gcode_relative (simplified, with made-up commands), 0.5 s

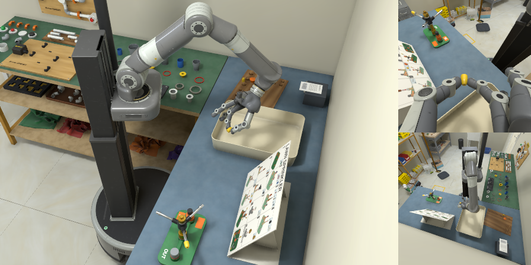R 482 -134 202, -56 -43 -71, -55 83 -7, 10, tips 0 -18 175, 30 98 176, 0 15 177, -30 95 176. Base. Camera 337 -1371 1413, 0 70 -71, 100 -1 0

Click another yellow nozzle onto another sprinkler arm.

G91 G1 X-32.9 Y-133.9 Z0.5 A-1.9 B0.4 C-0.5 S0.0
